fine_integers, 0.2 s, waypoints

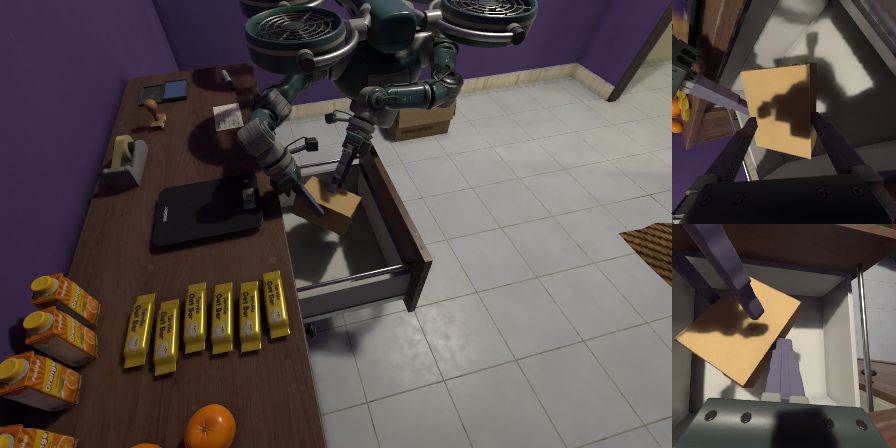R 465 -284 750, 20 45 -87, 98 -10 17, 0. L 394 -224 747, 45 -53 -72, -68 33 -66, 80. Camera 993 -359 1343, -62 14 -77, 24 97 -2
46534,-28416,74968,-20849,-19641,-6870,0,39416,-22440,74745,-13542,24368,-10995,8000

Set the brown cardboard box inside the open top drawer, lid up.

45691,-27439,71918,-19904,-21191,-5484,32,38821,-22757,71878,-15024,23578,-10318,8000
